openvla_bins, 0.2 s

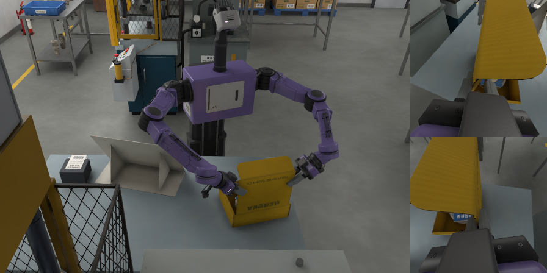R 150 222 1471, 70 40 59, 37 51 -78, 8. L 350 188 1525, -75 63 21, -25 -56 79, 28. Base. Camera 2047, 1 -83 -56

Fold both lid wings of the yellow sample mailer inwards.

128 128 128 128 128 128 12 128 130 127 128 128 128 48 128 128 128
